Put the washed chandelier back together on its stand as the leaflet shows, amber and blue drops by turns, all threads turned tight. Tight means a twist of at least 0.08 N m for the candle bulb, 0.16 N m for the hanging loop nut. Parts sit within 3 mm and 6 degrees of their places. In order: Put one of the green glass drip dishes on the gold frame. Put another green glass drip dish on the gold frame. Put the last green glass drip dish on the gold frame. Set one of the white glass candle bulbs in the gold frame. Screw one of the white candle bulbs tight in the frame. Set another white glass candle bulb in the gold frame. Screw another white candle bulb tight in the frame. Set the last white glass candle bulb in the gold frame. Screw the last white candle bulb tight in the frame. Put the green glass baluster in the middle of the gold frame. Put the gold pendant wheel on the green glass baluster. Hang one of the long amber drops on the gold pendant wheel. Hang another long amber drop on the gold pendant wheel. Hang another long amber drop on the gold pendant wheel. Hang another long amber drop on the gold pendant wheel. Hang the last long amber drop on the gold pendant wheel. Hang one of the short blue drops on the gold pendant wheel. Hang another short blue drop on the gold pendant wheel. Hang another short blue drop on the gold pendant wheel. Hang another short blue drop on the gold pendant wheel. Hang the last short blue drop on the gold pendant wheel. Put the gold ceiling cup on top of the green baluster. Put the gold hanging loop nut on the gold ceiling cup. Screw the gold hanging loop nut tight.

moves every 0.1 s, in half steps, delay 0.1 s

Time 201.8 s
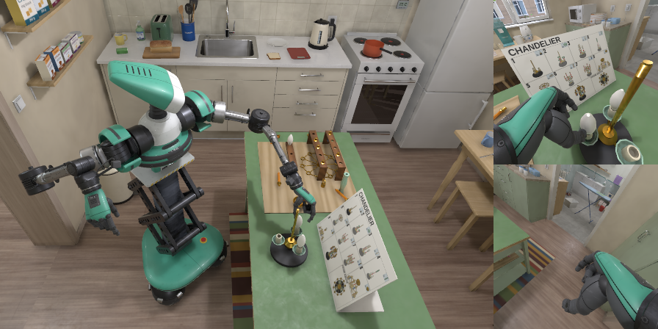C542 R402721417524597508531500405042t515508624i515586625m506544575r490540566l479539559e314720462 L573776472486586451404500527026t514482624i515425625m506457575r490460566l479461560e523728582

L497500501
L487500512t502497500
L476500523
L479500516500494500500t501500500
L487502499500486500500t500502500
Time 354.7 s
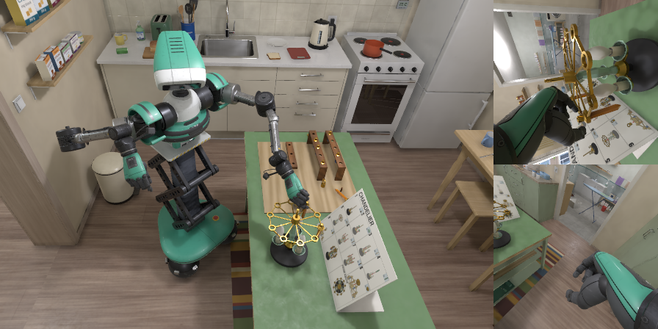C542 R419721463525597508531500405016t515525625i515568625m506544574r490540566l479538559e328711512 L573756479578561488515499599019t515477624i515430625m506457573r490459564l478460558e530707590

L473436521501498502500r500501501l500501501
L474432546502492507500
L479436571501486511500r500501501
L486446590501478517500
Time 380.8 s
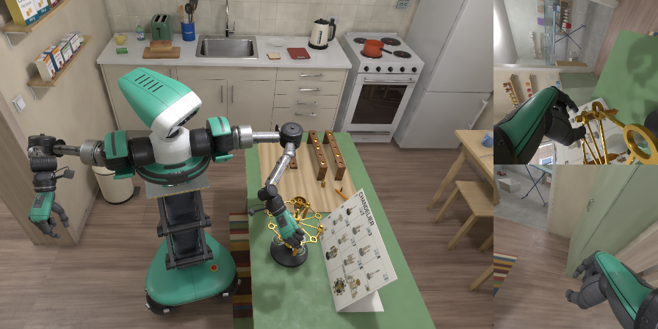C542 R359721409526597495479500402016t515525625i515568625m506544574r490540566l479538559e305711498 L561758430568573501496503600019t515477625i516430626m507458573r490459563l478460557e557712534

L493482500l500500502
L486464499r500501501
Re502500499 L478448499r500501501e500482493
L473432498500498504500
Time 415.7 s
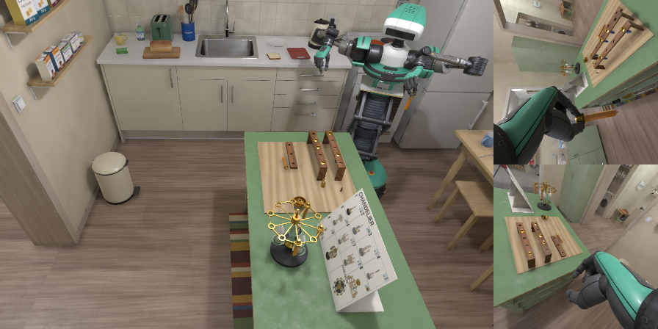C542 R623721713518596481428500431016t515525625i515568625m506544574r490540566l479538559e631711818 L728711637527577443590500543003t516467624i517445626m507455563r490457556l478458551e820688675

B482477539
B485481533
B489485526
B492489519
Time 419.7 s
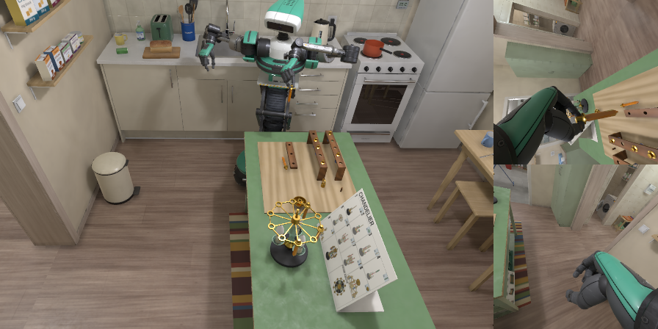C542 R446721706521596484438500422016t515525625i515568625m506544574r490540566l479538559e438711810 L560712644535577447584500554003t516467624i517445626m507455563r490457556l478458551e646688697

B509449500
B508452500
B508456500
B507459500
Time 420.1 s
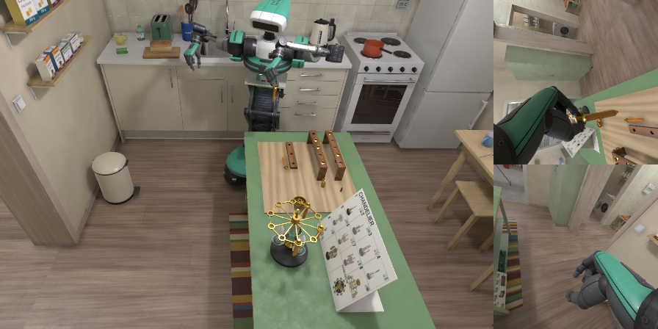C542 R426721705521596484438500422016t515525625i515568625m506544574r490540566l479538559e417711809 L540712643535577447584500554003t516467624i517445626m507455563r490457556l478458551e626688697

B507463500
B505467500
B505472500
B504477500
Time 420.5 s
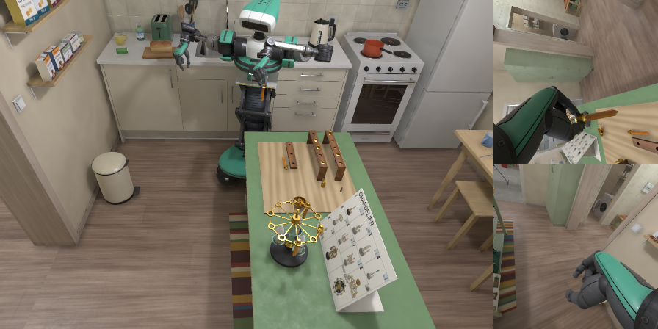C542 R412721705521596484438500422016t515525625i515568625m506544574r490540566l479538559e404711809 L525712643535577447584500554003t516467624i517445626m507455563r490457556l478458551e612688697

B503482500
B502486500
B502491500
B501495500
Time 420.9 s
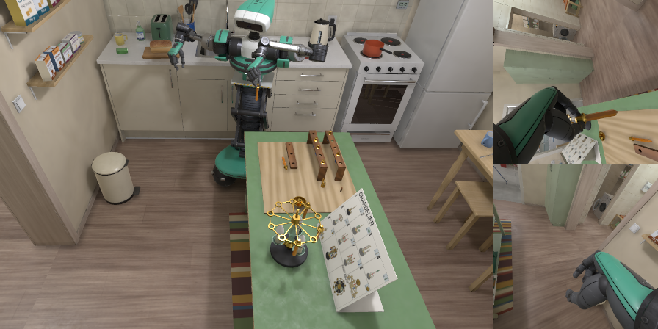C542 R406721705521596484438500422016t515525625i515568625m506544574r490540566l479538559e397711809 L519712643535577447584500554003t516467624i517445626m507455563r490457556l478458551e606688697

B501497502
B502493507
B504488513
B507481519
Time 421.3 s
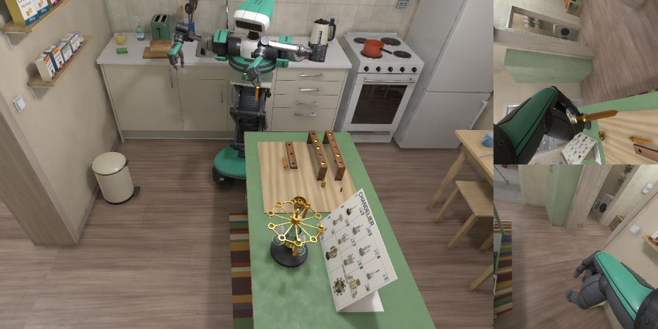C542 R405721703521597484439500421016t515525625i515568625m506544574r490540566l479538559e394711806 L520712643535578448583500556003t516467624i517445626m507455563r490457556l478458551e604688698

B510475525
B512469531
B513464537
B516459542
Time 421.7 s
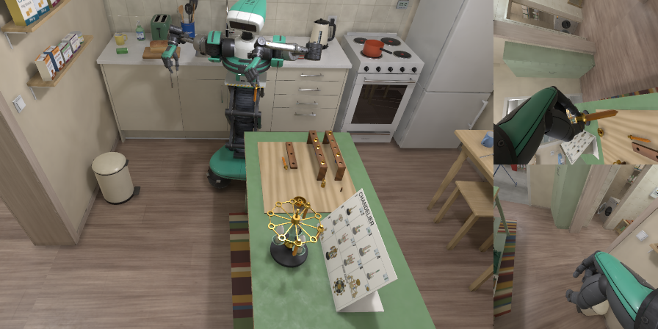C542 R398721691522597486446500416016t515525625i515568625m506544574r490540566l479538559e379711793 L518712641540577451578500563003t516467624i517445626m507455563r490457556l478458551e598688703

B518454548
B520449552
B522445557
B524441561
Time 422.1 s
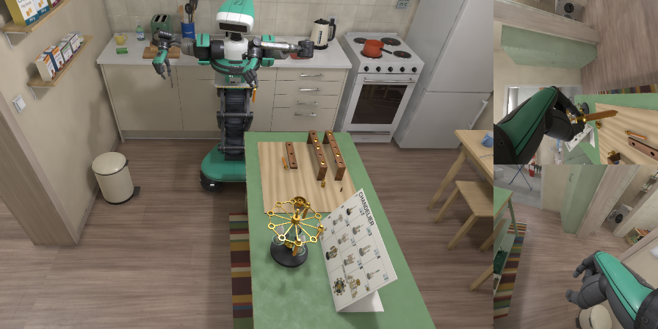C542 R390721670524597489459500409016t515525625i515568625m506544574r490540566l479538559e356711768 L516712637546577457568500573003t516467624i517445626m507455563r490457556l478458551e586688710

B526438565
B527434567
B528432570
B529430572
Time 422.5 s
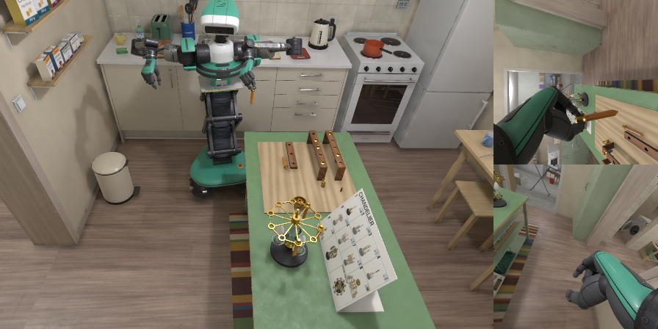C542 R384721640525597494477500403016t515525625i515568625m506544574r490540566l479538559e333711730 L514712632554577466553500585003t516467624i517445626m507455563r490457556l478458551e569688716

B530429574
B531428575
B531427576
B531427575
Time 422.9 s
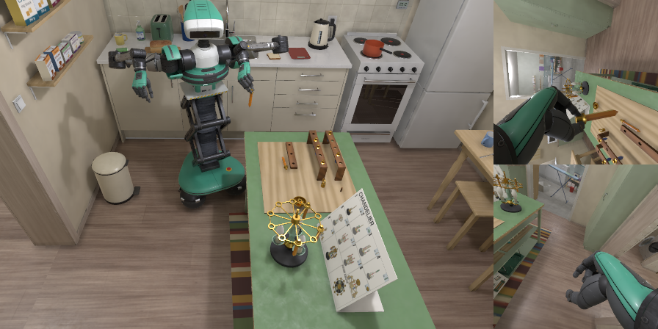C542 R385721606526596499498500400016t515525625i515568625m506544574r490540566l479538559e315711684 L513712625560577478534500594003t516467624i517445626m507455563r490457556l478458551e549688720

B530427575
B530429574
B530430573
B529432570
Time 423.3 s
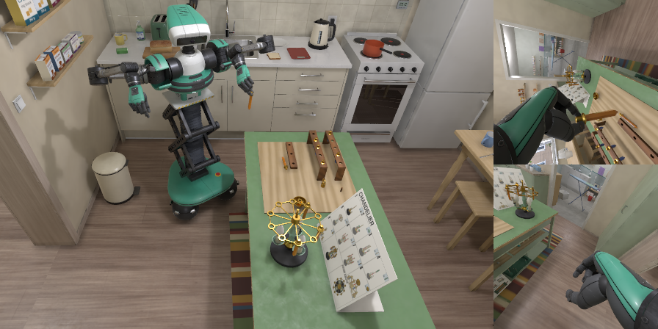C542 R390721577526596504516500401016t515525625i515568625m506544574r490540566l479538559e309711647 L513712620563577490516500599003t516467624i517445626m507455563r490457556l478458551e534688720

B527434568
B526437565
B524440562
B522444558
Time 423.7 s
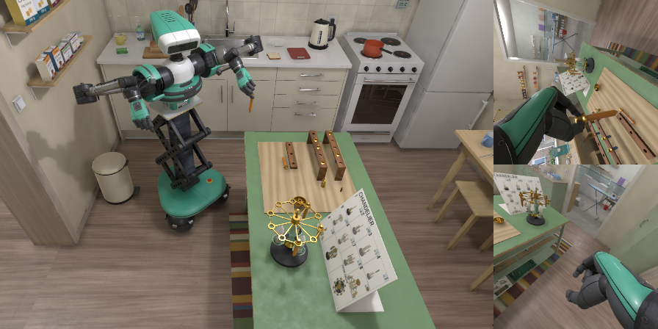C542 R404721546524596510536500407016t515525625i515568625m506544574r490540566l479538559e310711591 L514712613563577503495500600003t516467624i517445626m507455563r490457556l478458551e512688715

B520449553
B519453548
B517457543
B515462539
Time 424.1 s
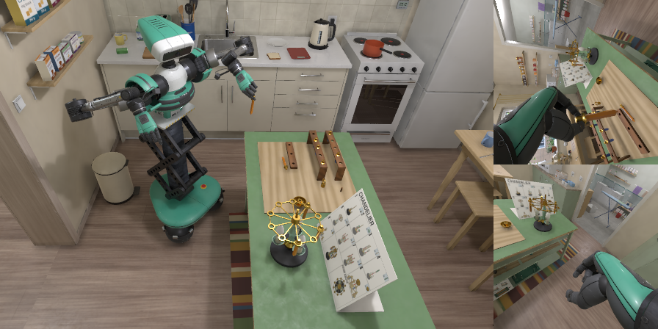C542 R416721527523596513549500413016t515525625i515568625m506544574r490540566l479538559e317711559 L516712609562577512481500598003t516467624i517445626m507455563r490457556l478458551e499688709

B512468533
B510474527
B507480520
B505486514
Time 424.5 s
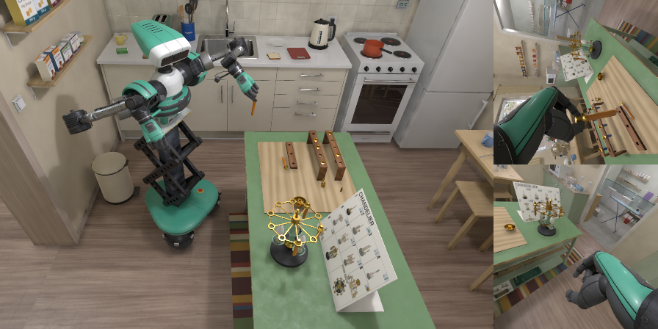C542 R424721518522596515555500417016t515525625i515568625m506544574r490540566l479538559e322711544 L518712607561577517474500597003t516467624i517445626m507455563r490457556l478458551e494688706

B503492508
hold
hold
hold
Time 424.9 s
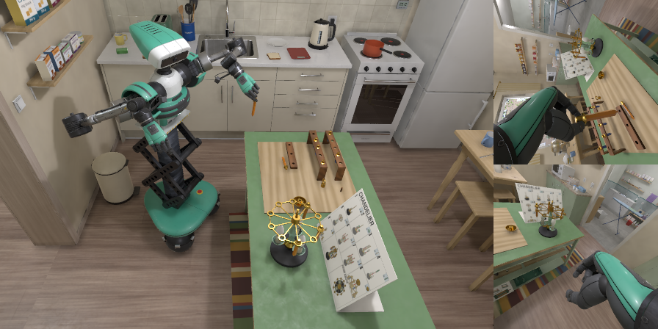C542 R426721516521596515557500418016t515525625i515568625m506544574r490540566l479538559e324711538 L518712607561577518472500596003t516467624i517445626m507455563r490457556l478458551e492688705

hold
hold
hold
hold
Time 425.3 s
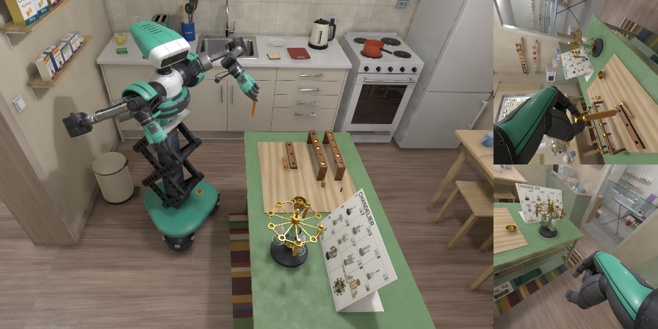C542 R426721516521597515557500418016t515525625i515568625m506544574r490540566l479538559e324711538 L518712607561577518472500596003t516467624i517445626m507455563r490457556l478458551e492688705

hold
hold
B502498499
B506495497
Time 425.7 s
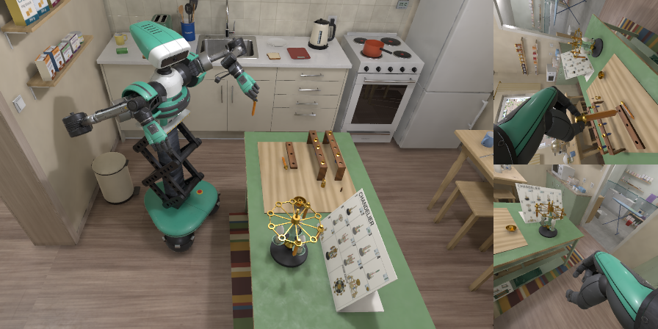C542 R426721516521597515557500418016t515525625i515568625m506544574r490540566l479538559e324711538 L518712607561577518472500596003t516467624i517445626m507455563r490457556l478458551e492688704

B511490495
B516486493
B521481491
B525478488
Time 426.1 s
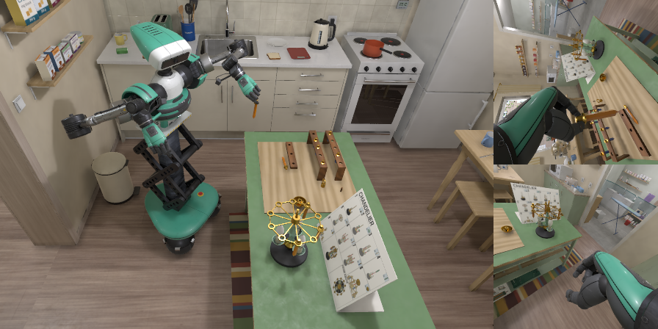C542 R427721508522597514555500417016t515525625i515568625m506544574r490540566l479538559e325711531 L521712597561577516474500597003t516467624i517445626m507455563r490457556l478458551e496688695

B529474486
B533470485
B537466483
B540464482
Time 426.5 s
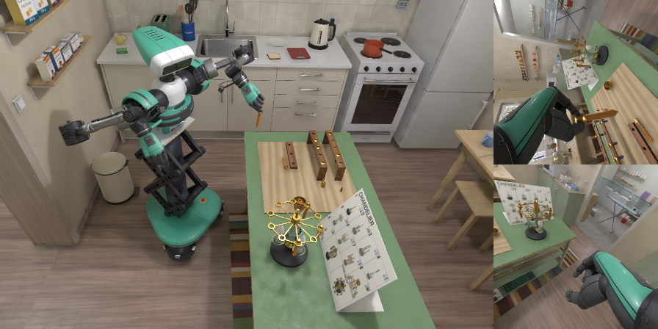C542 R427721491522597513552500414016t515525625i515568625m506544574r490540566l479538559e327711518 L525712576562577514478500598003t516467624i517445626m507455563r490457556l478458551e505688675

B542462480
B544460480
B546458478
B548457478
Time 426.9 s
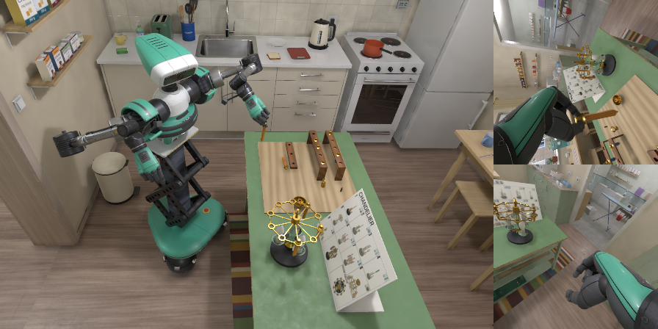C542 R428721467523597512547500412016t515525625i515568625m506544574r490540566l479538559e329711500 L530712546562577510484500599003t516467624i517445626m507455563r490457556l478458551e515688646

B548456477
B548456478
B548456478
B547457478
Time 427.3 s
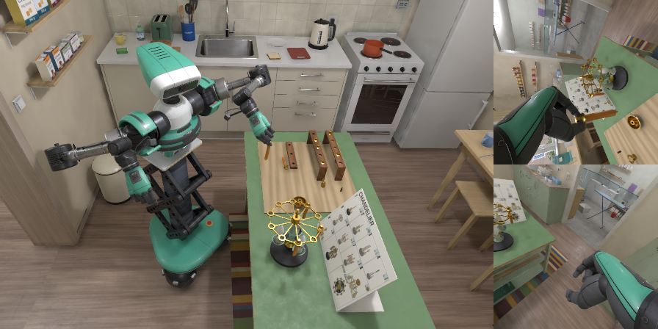C542 R426721440524597511541500409016t515525625i515568625m506544574r490540566l479538559e330711480 L533712512563577507490500599003t516467624i517445626m507455563r490457556l478458551e525688614

B545458479
B543460480
B541462481
B539465482
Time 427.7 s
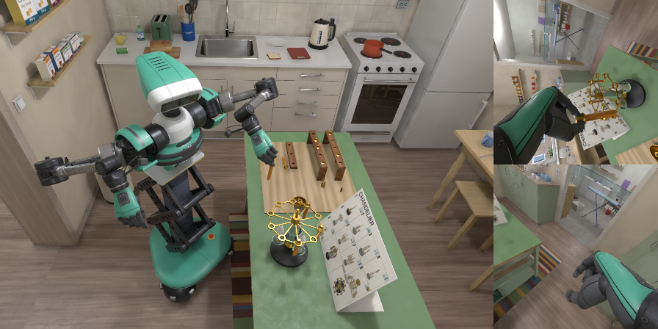C542 R424721418524596510536500407016t515525625i515568625m506544574r490540566l479538559e330711465 L534712485563577503495500600003t516467624i517445626m507455563r490457556l478458551e530688591

B536468483
B532472485
B527475487
B523479490
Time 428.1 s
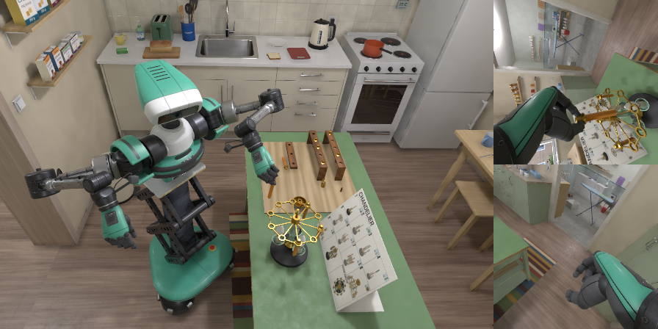C542 R420721398525596509532500405016t515525625i515568625m506544574r490540566l479538559e328711448 L534712459563577500500499600003t516467624i517445626m507455563r490457556l478458551e536688561

B519483491
B514488493
B509492496
hold
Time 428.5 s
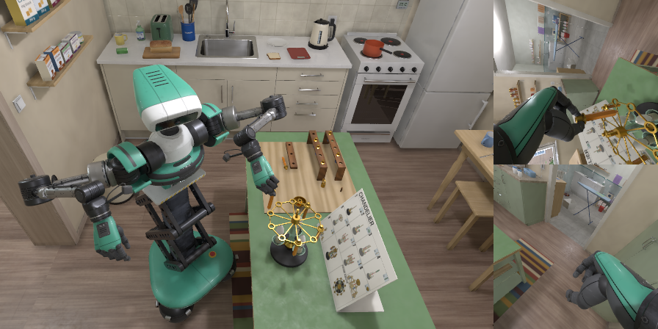C542 R418721390525596508530500405016t515525625i515568625m506544574r490540566l479538559e328711442 L534712449563577499502499600003t516467624i517445626m507455563r490457556l478458551e537688552

hold
hold
L501510503498504499500
L503524495498506496500
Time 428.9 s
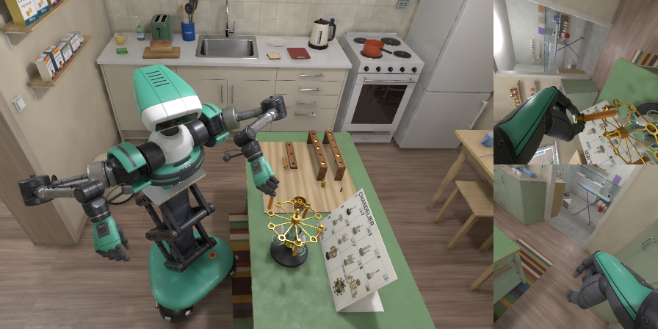C542 R418721390525597508530500405016t515525625i515568625m506544574r490540566l479538559e328711441 L534712450563577498503500600003t516467624i517445626m507455563r490457556l478458551e538689551

L507542493497510493500
L508554496496514492500
L508558498496514492500t502481493i503516493
L507554500496514492500
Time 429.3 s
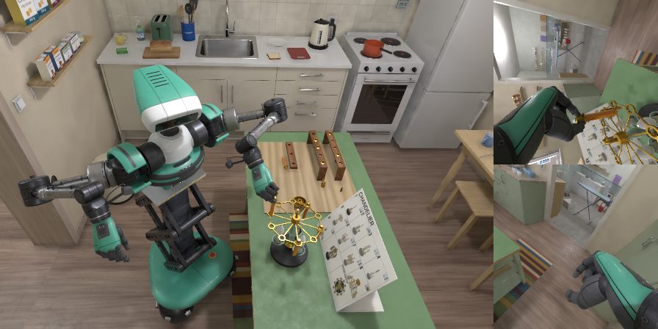C542 R419721390525597508530500405016t515525625i515568625m506544574r490540566l479538559e328711441 L535722448567574491511502599003t516467624i517445626m507455563r490457556l478458551e540695554

L504544498496510492500
L501532498495508494500
L498516499t503483494i500518493
hold
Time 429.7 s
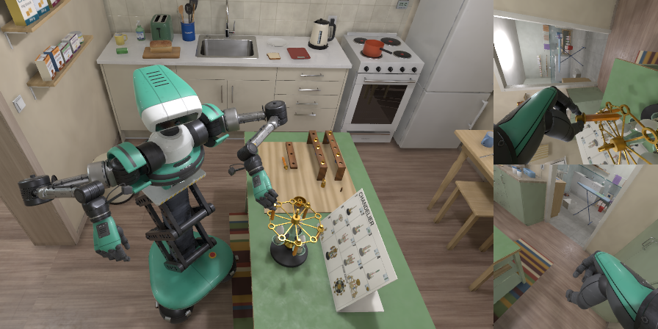C542 R419721390525597508530500405016t515525625i515568625m506544574r490540566l479538559e328711441 L536729448569571485517505598002t516466624i519444626m507455563r490457556l478458551e541699557

hold
hold
hold
L502502501494500501500
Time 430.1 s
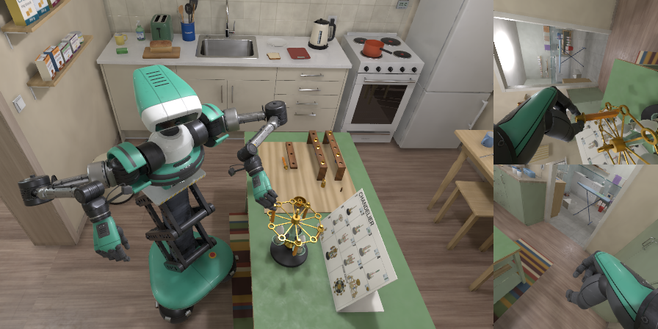C542 R419721390525597508530500405016t515525625i515568625m506544574r490540566l479538559e328711441 L536729448569571485517505598002t516466624i517443626m507455563r490457556l478458551e541699557

L499504502492500502500
L498506503489500502500
L498506503489500502500
Le499500512
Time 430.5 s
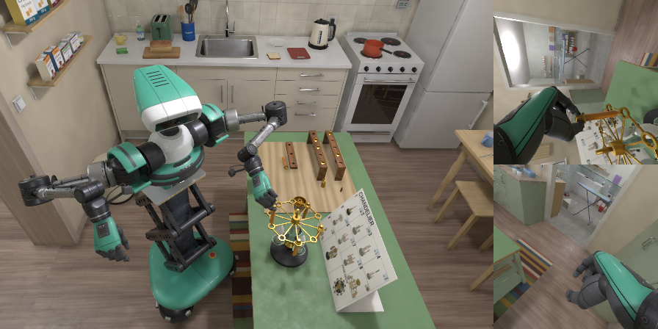C542 R419721390525597508530500405016t515525625i515568625m506544574r490540566l479538559e328711441 L536730448568570480517512598002t516466624i517443626m507455563r490457556l478458551e541701559

L500502500
L498508499
L498522499
L500530500
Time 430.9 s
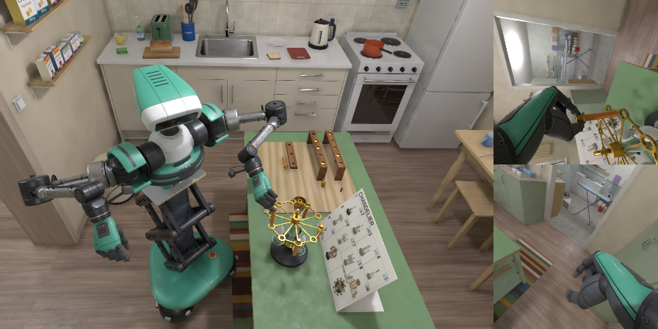C542 R418721390525596508530500405016t515525625i515568625m506544574r490540566l479538559e328711441 L535732448568570479517513598002t516466624i517443626m507455563r490457556l478458551e541701560

L502534501
L502540501
L500548500
L498554499
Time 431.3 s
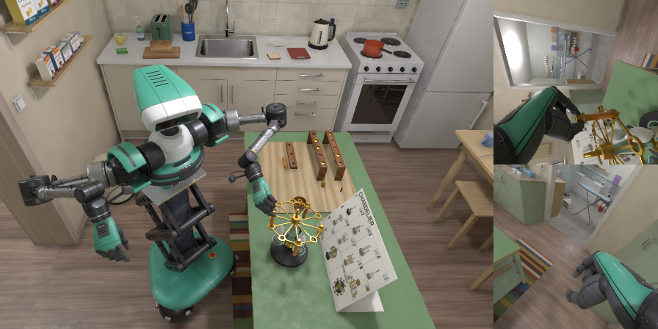C542 R419721390525597508530500405016t515525625i515568625m506544574r490540566l479538559e328711441 L536739448568570479517513598002t516466624i517443626m507455563r490457556l478458551e541704560

L497558501
L499556502
L500550500e503518499
L500538500e501512496
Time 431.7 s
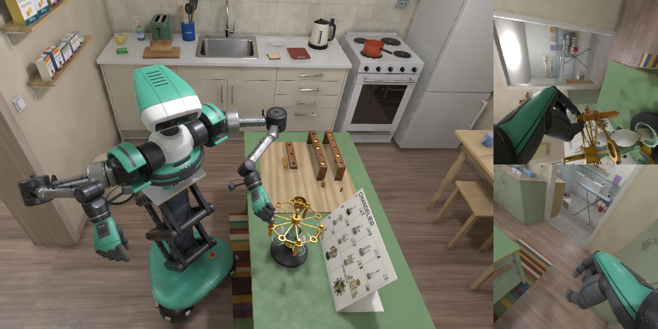C542 R419721390525597508530500405016t515525625i515568625m506544574r490540566l479538559e328711441 L536752448568570480517512598002t516466624i517443626m507455563r490457556l478458551e542710559

L500526500e501508498
L500512500
hold
hold
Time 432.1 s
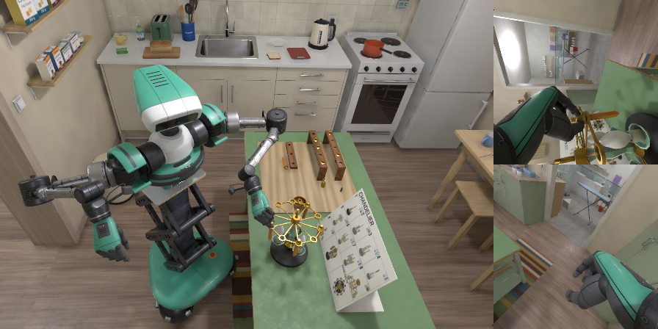C542 R419721390525597508530500405016t515525625i515568625m506544574r490540566l479538559e328711441 L536756448568570479517512598002t516466624i517443626m507455563r490457556l478458551e542711558

L499500502
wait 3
L503500499
L504502498
L503504499
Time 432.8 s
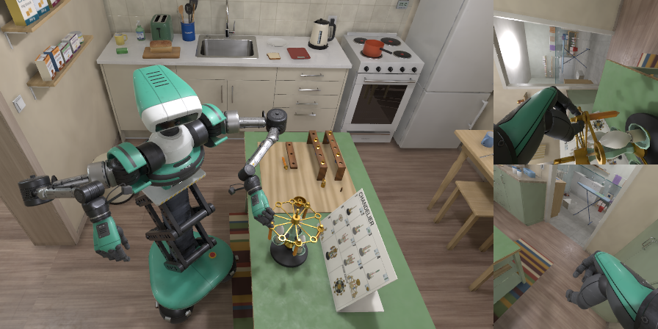C542 R419721390525597508530500405016t515525625i515568625m506544574r490540566l479538559e328711441 L536756448568570479517512598002t516466624i517443626m507455563r490457556l478458551e542711559

L500506500
hold
Lt504484494
hold
